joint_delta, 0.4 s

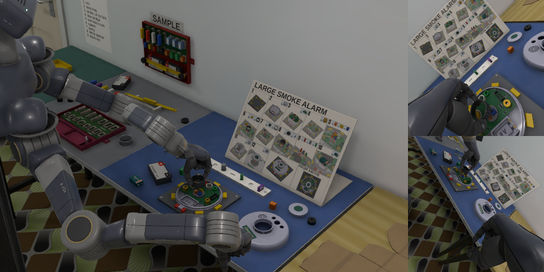R joints 67 75 -63 46 97 -94 -82, 497 -494 112, 0 0 -100, 50 86 0, 7, tips 15 31 125, 16 62 125, 6 44 74, -10 40 66, -21 39 60. L joints -14 63 -64 69 17 -102 86, 524 -95 77, 1 1 -100, -93 -37 -1, 25, tips 15 -19 124, 15 -74 125, 6 -44 65, -10 -42 57, -21 -41 52. Torso joints 552. Base. Camera 209 -1402 1070, 21 82 -53, 97 -25 -1

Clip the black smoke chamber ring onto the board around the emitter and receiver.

R500500500500500500500499t500501500i500500500m500500500r500500500l500500500 L485495499477495519507485t500494499i501506499m500500500r500501501l500500500 B500500500
